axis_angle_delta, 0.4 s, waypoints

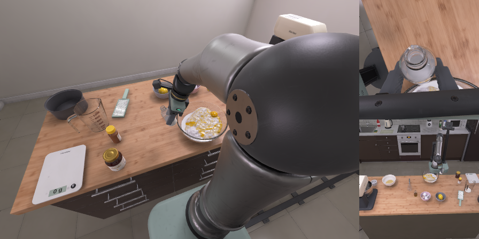R 392 32 169, 9 33 -94, 97 -25 1, 45. Base. Camera 6 123 611, 62 -22 -76, -34 -94 0

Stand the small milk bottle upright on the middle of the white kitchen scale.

position: 0.8 16.0 -0.4; rotation: 0.92 -0.15 0.37 19.5; gripper: 3.5
